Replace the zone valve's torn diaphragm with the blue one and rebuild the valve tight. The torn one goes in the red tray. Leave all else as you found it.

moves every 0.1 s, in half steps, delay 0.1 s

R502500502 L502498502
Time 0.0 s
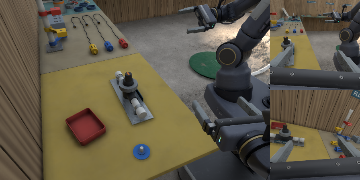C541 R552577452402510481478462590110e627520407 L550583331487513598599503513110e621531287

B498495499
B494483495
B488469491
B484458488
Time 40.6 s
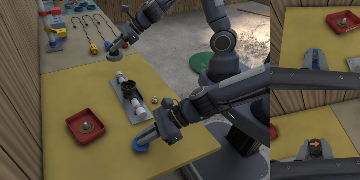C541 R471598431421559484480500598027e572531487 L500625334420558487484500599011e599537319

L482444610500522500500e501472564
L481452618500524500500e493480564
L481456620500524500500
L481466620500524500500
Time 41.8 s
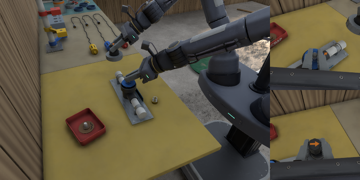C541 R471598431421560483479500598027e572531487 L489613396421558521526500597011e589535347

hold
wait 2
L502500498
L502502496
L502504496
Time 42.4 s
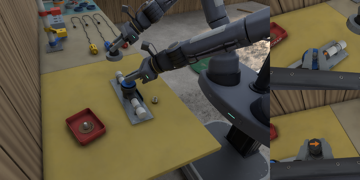C541 R471598431421560483479500598027e572531487 L489614395421558521526500597011e589535346

L504506498
L504508500
L502508500
L502508500
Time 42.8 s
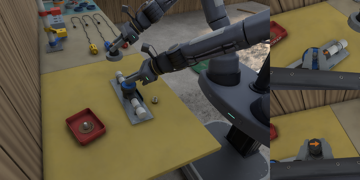C541 R471598431421560483479500598027e572531487 L489615395421558521526500597011e588536345

L502508500
L502508498
L502506498500500502517
hold
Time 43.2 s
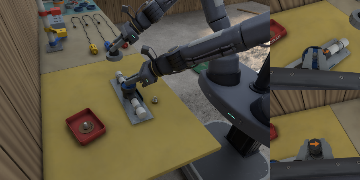C541 R471598431421560483479500598027e572531487 L489617395421558521525500597011e586537345

L504500500
hold
hold
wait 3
L502490498
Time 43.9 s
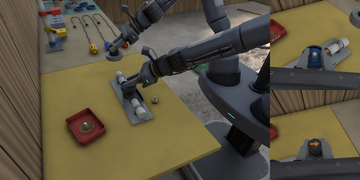C541 R471598431421560483479500598027e572531487 L489618395421558521526500597028e586538344

L502482498
L502476500
L506474500500500500518
L528484491
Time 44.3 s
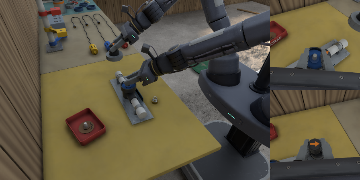C541 R471598431421560483479500598027e572531487 L489615395421558521526500597028e588536345

L556500485
L581520474
L597534470502498502500
L597542472
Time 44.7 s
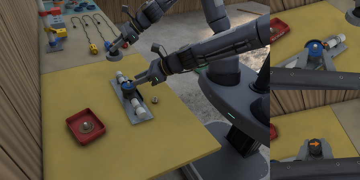C541 R471598431421560483479500598027e572531487 L500615392421558520525501597039e593533339

L592546476500498502500
L570540483500498502500
L542530489
L520518494
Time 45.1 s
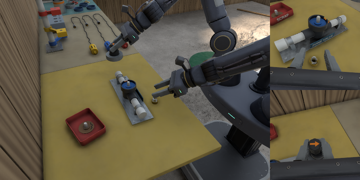C541 R471598431421560483479500598027e572531487 L518624387420556520524500597046e595535329

hold
L504500500
hold
L500502500500500500492
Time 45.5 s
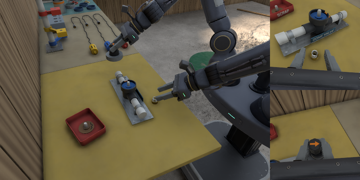C541 R471598431421560483479500598027e572531487 L521627386420556520524500597046e594536328

L490514502
L482526504
L484534502
L492534500
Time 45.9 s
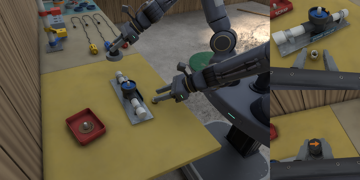C541 R471598431421560483479500598027e572531487 L519630387420556520524500597038e590539328

L500522500e480516502
hold
hold
L502498500500500500479
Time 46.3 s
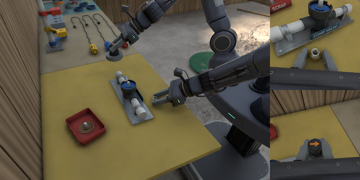C541 R471598431421559483479500598027e572531487 L517635387420556520524500597038e586543328

hold
hold
hold
hold
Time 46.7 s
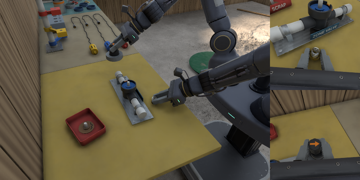C541 R471598431421560483479500598027e572531487 L517635387420556520524500597025e586543328

hold
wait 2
L498480500
L490460502
L472438509
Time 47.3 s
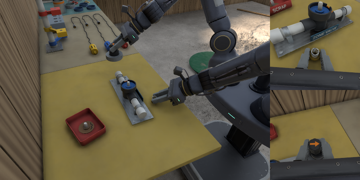C541 R471598431421560483479500598027e572531487 L517632387420556519524500597025e587542329

L454426513
L438422517500502500500
L428426520
L420436524500502502500
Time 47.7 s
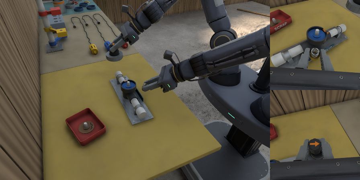C541 R471598431421559484480500598027e572531487 L503615391420557520525500597025e594533337

L424454524500502502500
L448486515
L470510509
L488514500
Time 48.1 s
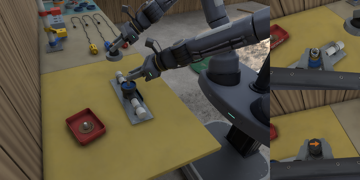C541 R471598431421560483480500598027e572531487 L491610395420556521526500597025e592533345

hold
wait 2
L504500500
hold
L504502500
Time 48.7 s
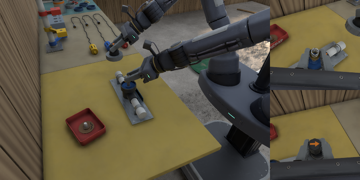C541 R471598431421560483479500598027e572531487 L490612395420556521525500597025e589534345

L504506500
L504508498
L502508498
L502508498
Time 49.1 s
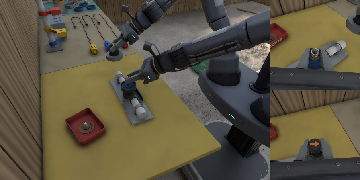C541 R471598431421560483479500598027e572531487 L490613395420556521525500597025e589535344

L502508500
L502508500
L502508498
L504510498
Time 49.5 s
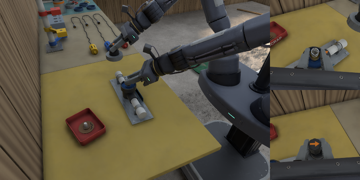C541 R471598431421560483479500598027e572531487 L490616395420556521525500597025e587537343

L502510500
L502508500500500500510
L502502498500500500509
hold
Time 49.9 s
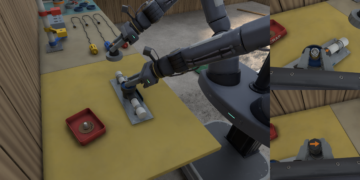C541 R471598431421560483479500598027e572531487 L490618395420556521525500597025e585538342

hold
hold
hold
L502498500
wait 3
L502490498
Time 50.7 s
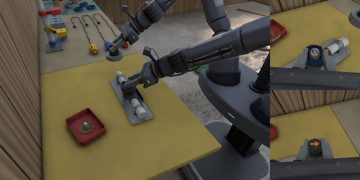C541 R471598431421560483479500598027e572531487 L490618395420556521525500597034e585538342

L502482498
L504472500
L504470496500500500516e520480516
L501470474e524480503
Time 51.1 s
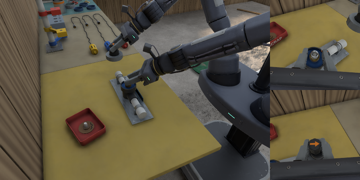C541 R471598431421560483479500598027e572531487 L490614395420556521526500597034e588536343

R504496496 L501472448500496500500e528482489
R510496482500496500500 L500476416500490500500e532482479
R517494464500494500500 L500480394500486500500e533482475
R529496439500490500500 L500482384500482500500
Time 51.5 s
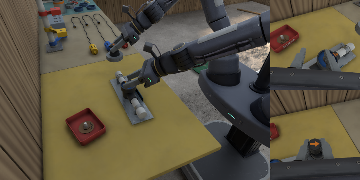C541 R472598429422560482478500598027e572531487 L490608381419556517521501598050e594532342

R536498421500488500500 L500484384500480498500
R542500409502486500500 L502486386500480498500
R544500403500484500500 L502486398500482500500
R544504403500482500500e456518485 L500492418500484500500
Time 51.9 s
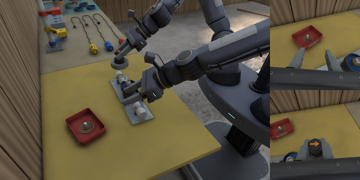C541 R480598411424560475469500595027e568531484 L489605356418557505507500600050e600528338

R542506411500484500500e454520483 L501494448500490500500
R534510427500488500500e458518481 L501498474
R525512447500492500500 L502498490500498500500
R513518474500496500500
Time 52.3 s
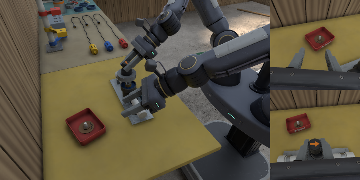C541 R487600393427560467459500591027e559535480 L489604346418557500500500600050e602528336

R506524494
R502522502
R502518502
R502508500
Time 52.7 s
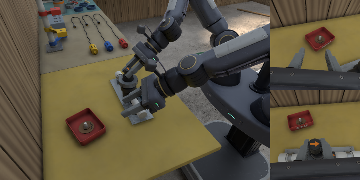C541 R488605391427560467458500591027e555537479 L489604347418557500500500600050e602528336

hold
R502498500
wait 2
R502502500
R502506502
R504508502
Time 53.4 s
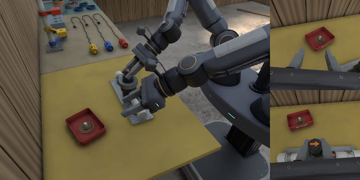C541 R488606391427560467458500591027e554538478 L489604347418557500500500600050e602528336

R504510500
R502508500
R502508500
R502506500
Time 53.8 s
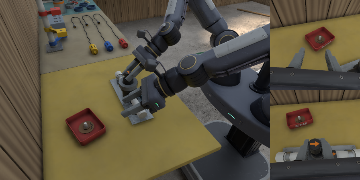C541 R488609392427560467458500591027e553539478 L489604347418557500500500600050e602528336

R502508500500500500523
hold
hold
hold
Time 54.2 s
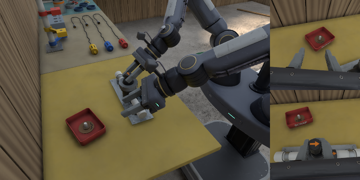C541 R488610392427560467458500591027e552540478 L489604347418557500500500600050e602528336

hold
hold
hold
hold
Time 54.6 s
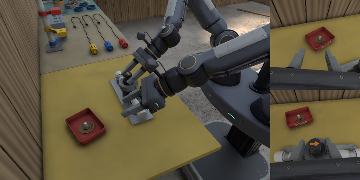C541 R488610392427560467458500591050e551540478 L489604347418557500500500600050e602528336

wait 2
R502484500502498496540
R500472500504496490540e514490504
R502476502512494478540e500504508
R502488504519492466540e476526511
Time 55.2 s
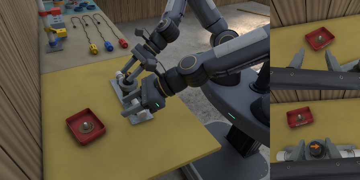C541 R488607392431565467457500590055e553538479 L489604347418557500500500600050e602528336

R506492502525488455537e458540499
R510498504531484443500e441546475
R514500504535480437500e433548449
R514500506537480441500e436544427
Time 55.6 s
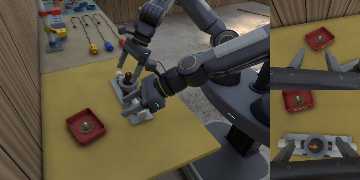C541 R489606393463590478448500586100e546546478 L489604347418557500500500600050e602528336

R514500508537482449500e444540419
R510500506527488463500
R506500506518494478500
R504498504510498490500
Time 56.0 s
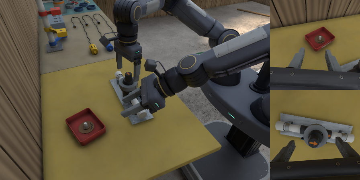C541 R491606394498600497439501579100e534554463 L489604346418557500500500600050e602528336

hold
hold
hold
hold
R502514500500494502488
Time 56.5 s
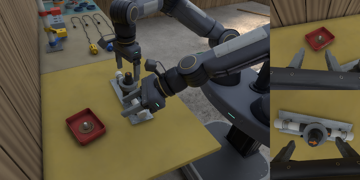C541 R491606394501600500438500579100e533555460 L489604347418557500500500600050e602528336

R502532500500486502500
R502546502500476500500
R502550502498472500500
R502550502500478500500
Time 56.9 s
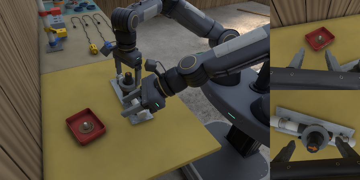C541 R491614394500600500428500570091e532557461 L489604347418557500500500600050e602528336

R502536500500488500500
R502518498
R502506500
hold
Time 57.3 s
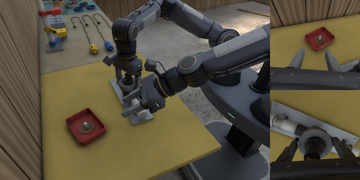C541 R491621394500600500423500564088e530560462 L489604347418557500500500600050e602528336

R502498500500500500478
hold
R502498500
hold
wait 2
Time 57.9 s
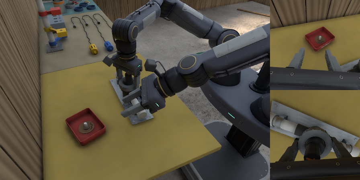C541 R491621394500600500423500564075e530560462 L489604347418557500500500600050e602528336

hold
hold
R502498500500546500500
R502498500500590500500e506490494
R502498500500604500500
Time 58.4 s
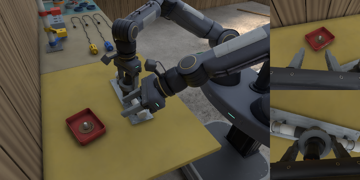C541 R491621394500600500440500580075e531559462 L489604347418557500500500600050e602528336

R502498500500604500500
R502498500502608500500e508484492
R502498500502606500500
R502498500502606500500
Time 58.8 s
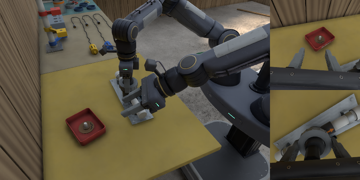C541 R491621394500600500516500599075e533556461 L489604347418557500500500600050e602528336

R502498500502606500500
R502498500502606500500e508488488
R502498500502606500500
R502498500502606500500
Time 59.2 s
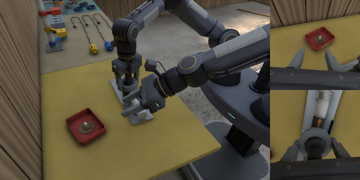C541 R491621394500600499582501557075e535552459 L489604347418557500500500600050e602528336

R502498500502604500500
R502498500502608498500e508490486
R502498500500608498500
R502498500500608500500
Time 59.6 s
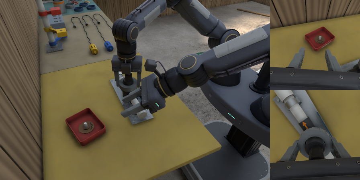C541 R491621394500600500598500481075e538548456 L489604347418557500500500600050e602528336

R502498500500608500500
R502498500500606498500
R502498500500606500500e506492488
R502498500500608500500
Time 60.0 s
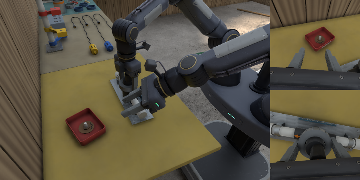C541 R491621394500600500554500416075e540544453 L489604347418557500500500600050e602528336

R502498500500608500500
R502498500500606500500
R502498500500608500500
R502498500500604500500
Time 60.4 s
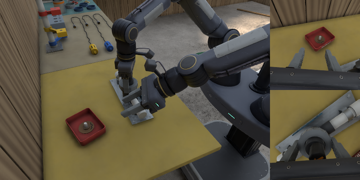C541 R491621394500600500476500403075e543542450 L489604347418557500500500600050e602528336

R502498500502606500500
R502498500502606500500e508494484
R502498500502606500500
R502498500502604500500
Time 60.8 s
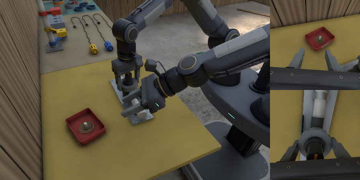C541 R491622394500600500413500451075e545539446 L489604347418557500500500600050e602528336

R502498502502606500500
R502498500500608500500
R502498500500604500500
R502498500500602500500e506496482
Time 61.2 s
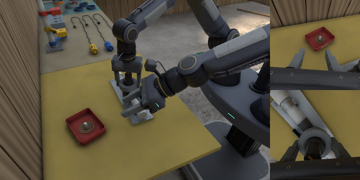C541 R491622394500600500404500527075e548537442 L489604346418557500500500600050e602528336

R502500500500590500500e511496474
R502498500500556500500
hold
hold
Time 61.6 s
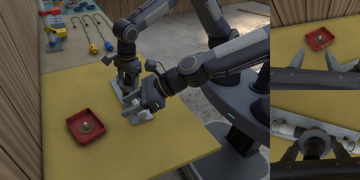C541 R491622394500600500432500573075e551535437 L489604346418557500500500600050e602528336

hold
R502498500500500500511
hold
hold
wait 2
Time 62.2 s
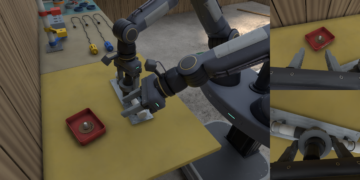C541 R491622394500600500432500573086e551535437 L489604347418557500500500600050e602528336

hold
R502500502500476500500
R502500502500432500500
R502498502500402500500
